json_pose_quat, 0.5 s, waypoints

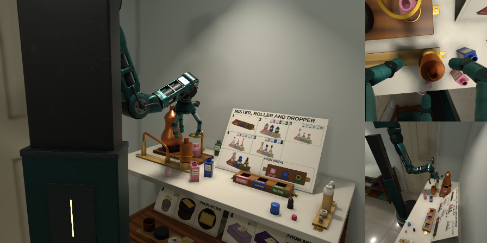R 402 -260 968, 3 -5 -100, -94 -34 -1, 86, tips 0 -52 152, 44 26 152, -45 26 153. Base. Camera -758 -288 1251, 98 3 -20, 4 -100 2
{"arm": {"position": [0.402, -0.260, 0.968], "rotation": [0.015, 0.818, -0.574, 0.026], "gripper": 0.086, "thumb": [0.000, -0.052, 0.152], "index": [0.044, 0.026, 0.152], "middle": [-0.045, 0.026, 0.153]}, "base": [0.000, 0.000, 0.000]}

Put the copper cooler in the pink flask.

{"arm": {"position": [0.386, -0.265, 0.964], "rotation": [0.000, 0.816, -0.578, 0.001], "index": [0.045, 0.025, 0.152], "middle": [-0.045, 0.025, 0.152]}}
